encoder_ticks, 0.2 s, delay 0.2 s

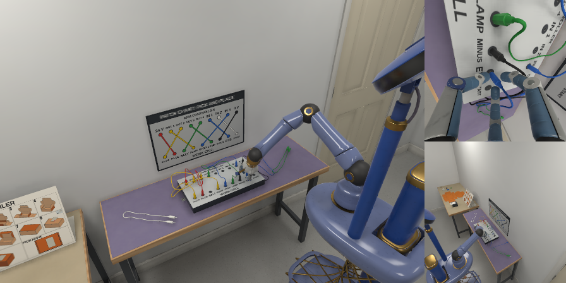R joints 8 57 52 105 87 -57 -54, 570 181 81, 43 -17 -89, 74 -50 46, 24, tips 0 -20 147, 17 10 147, -18 10 147. Torso joints 595. Base. Camera -338 996 1157, 69 -45 -57, -58 -82 -6
2144,2699,2634,3240,3041,1394,1436,24,0,-20,147,17,10,147,-18,10,147,595,0,0,2048

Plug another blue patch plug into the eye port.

2199,2777,2721,3024,3360,1302,1405,24,0,-20,147,17,10,147,-17,10,147,594,0,0,2048
